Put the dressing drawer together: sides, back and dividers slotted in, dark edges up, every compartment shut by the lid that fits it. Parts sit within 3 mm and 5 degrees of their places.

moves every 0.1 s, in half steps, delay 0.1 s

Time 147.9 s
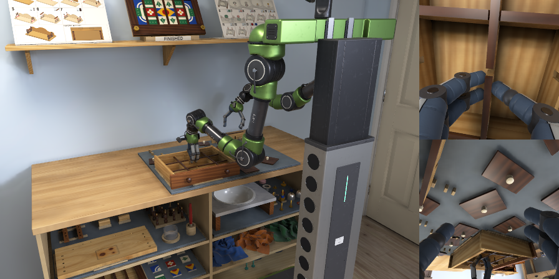C519 R527648743482587453592499462083t500449646i512549647m488550646e605599692 L473667653504599488454512588007t500512645i512488647m488488647e540636589

Lt500508500i500494500m500493500
Lm500495500
hold
hold
hold
hold
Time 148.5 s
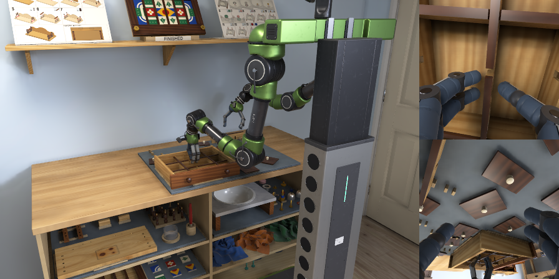C519 R527648743482587453592499462083t500449646i512549647m488550646e605599692 L473667653504599488454512588021t500520645i512482647m488482647e540636589

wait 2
L500492500
L500464500
L500432500
L500426504
L496440512
L483462533502500500500
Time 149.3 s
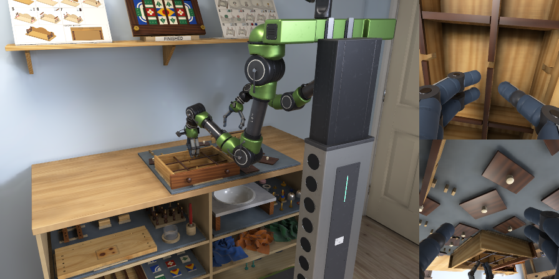C519 R527648743482587453592499462083t500449646i512549647m488550646e605599692 L472657654504599489454512588021t500520645i512482647m488482647e537635592

L470476557504500502500
L453486586506500502500
L441490606508502504500
L436492618508502504500
L434492622510502504500
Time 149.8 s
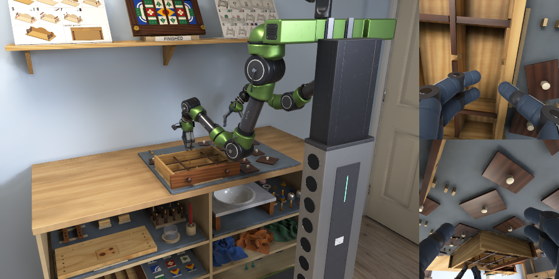C519 R527648743482587454592499462083t500449646i512549647m488550646e605599692 L463654671502600492454508589021t500520645i512482647m488482647e526631603

L434492622510500506500
L434494622510500506500
L434494622510500506500
L434494620510500504500
L436494616510500504500
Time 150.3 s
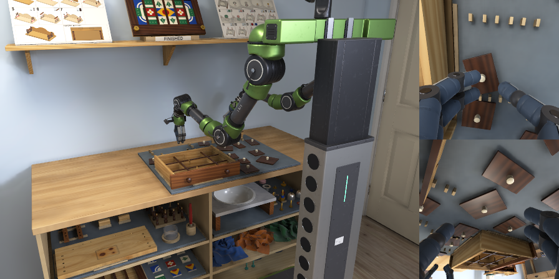C519 R527648743482587454592499462083t500449646i512549647m488550646e605600692 L447654699500600498454502589021t500520645i512482647m488482647e514619620

L440496612510500506500
L445502602510500506500
L453504590510500506500
L468504559
hold
